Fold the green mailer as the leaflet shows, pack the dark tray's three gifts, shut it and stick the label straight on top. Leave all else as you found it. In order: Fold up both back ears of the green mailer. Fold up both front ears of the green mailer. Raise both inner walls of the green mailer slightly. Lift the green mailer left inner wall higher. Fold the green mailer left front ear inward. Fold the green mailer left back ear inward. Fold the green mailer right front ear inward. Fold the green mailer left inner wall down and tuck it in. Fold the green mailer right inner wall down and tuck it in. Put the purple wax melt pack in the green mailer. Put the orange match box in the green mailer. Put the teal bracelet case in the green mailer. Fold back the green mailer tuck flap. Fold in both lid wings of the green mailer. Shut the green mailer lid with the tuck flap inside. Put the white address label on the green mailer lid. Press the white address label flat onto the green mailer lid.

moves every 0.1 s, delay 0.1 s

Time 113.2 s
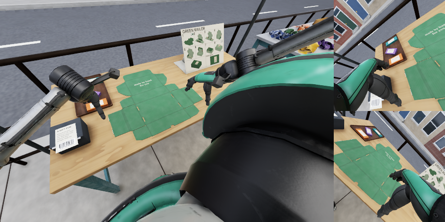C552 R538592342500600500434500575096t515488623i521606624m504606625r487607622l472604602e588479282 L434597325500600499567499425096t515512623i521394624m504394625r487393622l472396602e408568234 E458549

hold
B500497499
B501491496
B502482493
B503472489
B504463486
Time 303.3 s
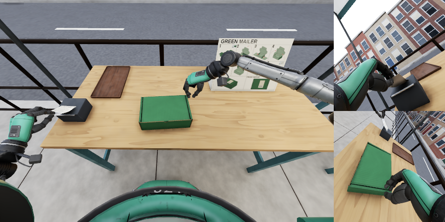C553 R529606351500600500404500529007t515536625i524557626m506557625r490540566l479539560e604548281 L374604320500556583500583444000t515457623i523447625m506445624r490457556l478458551e414591197 E500549

L500477481505500500500
L501478481505500500500
L516485491504500500500e518502492
L536493505
L549497514501499500500
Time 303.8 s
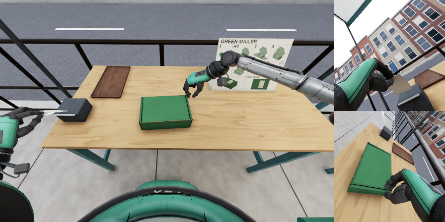C553 R529606351500600500404500529007t515536625i524557626m506557625r490540566l479539560e604548281 L378594314500550587500587450000t515457623i523447625m506445624r490457556l478458551e420590191 E500549

L552498516
L551498515500499499500
L550499514500499499500
L550498514500499500500
L551498515500499500500
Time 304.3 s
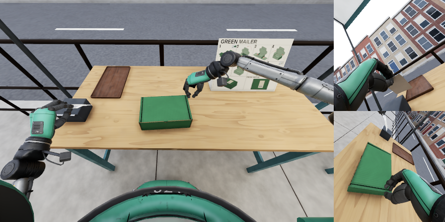C553 R529606351500600500404500529007t515536625i524557626m506557625r490540566l479539560e604548281 L405594321498549587502587451000t515457623i523447625m506445624r490457556l478458551e428591189 E500549

L551498515
L551498515500499500500t500494498i499504498
L551498515
L551498514500499500500e509509512
L550498514e509510515
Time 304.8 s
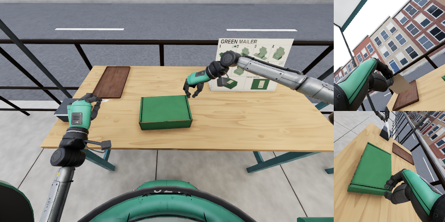C553 R529606351500600500404500529007t515536625i524557626m506557625r490540566l479539560e604548281 L431593329496550587503587450000t515457623i523447625m506445624r490457556l478458551e434594191 E500549

L550498515e503510518
L551498515500500500500e495510523
L551498514500499500500e488510528
L551500512e487511531
L552501510e489510534
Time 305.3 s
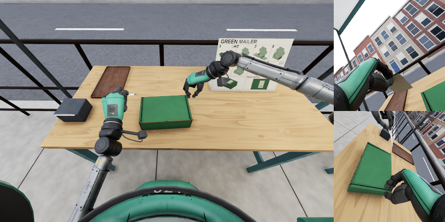C553 R529606351500600500404500529007t515536625i524557626m506557625r490540566l479539560e604548281 L458592337494549587503587451000t515457623i523447625m506445624r490457556l478458551e434600202 E500549

L552503506e492509535
L552504503e496507536
L552506501e505507533
L553506501e510505535
L553506500e511504539
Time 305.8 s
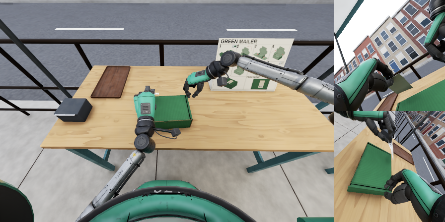C553 R529606351500600500404500529007t515536625i524557626m506557625r490540566l479539560e604548281 L485594339494549587503587451000t514457623i523447625m506445624r490457556l478458551e432604220 E500549

L551505500e511502542
L535504500e509500529
L515501500e505499513
L502500500
hold
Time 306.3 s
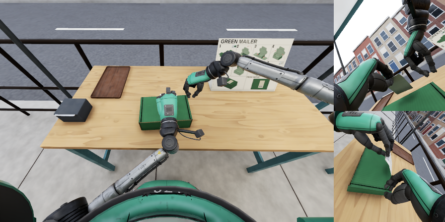C553 R529606351500600500404500529007t515536625i524557626m506557625r490540566l479539560e603548281 L502596339494549587503587451000t514457623i523447625m506445624r490457556l478458551e437605235 E500549

hold
hold
R499501499 L500505498500499498500
R498503498 L500511496500498496500
R498504497 L500514495501497495500
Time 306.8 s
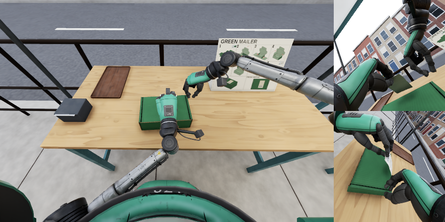C553 R529606351500600500404500529007t515536625i524557626m506557625r490540566l479539560e604548281 L502597339495550587505587451000t514457623i523447625m506445624r490457556l478458551e437605235 E500549

R498503497 L500513495501497496500
R498503498 L501514494500498497500
R497504498 L501515493498500498500
R497504497 L500516492
R497503497 L500516491498500500500
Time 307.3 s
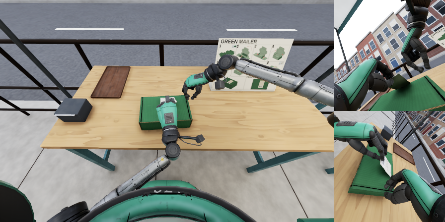C553 R527608350499600500404500529007t515536625i524557626m506557625r490540566l479539560e603549281 L502605336495550586512586450000t514457623i523447625m506445624r490457556l478458551e438605233 E500549

R498503497 L501516492
R498503498 L501516494499500500500
L500511496
R499500500
hold
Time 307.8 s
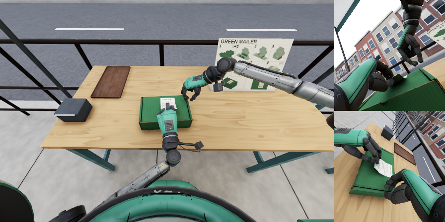C553 R527610349500600500404500529007t515536625i524557626m506557625r490540566l479539560e603550281 L503612332495552586512585449000t515457623i523447625m506445624r490457556l478458551e437605231 E500549

hold
Lm500505498
hold
L500499500
hold
hold
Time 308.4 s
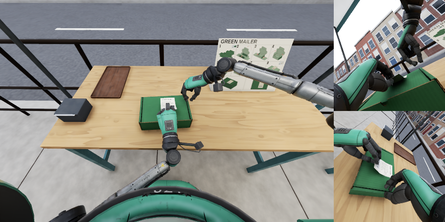C553 R526610349500600500404500529007t515536625i524557626m506557625r490540566l479539560e603550281 L503612332495552585512585449000t515458623i523447625m507445624r490457556l478458551e437605230 E500549

hold
R487500500 L500499498t500495499i500503499m499503498
R475500501500499500500 L500499496t500496499
R468501501 L500500496t500497499i500502499
R468501501 L500500496500499500500m500502499r500500501
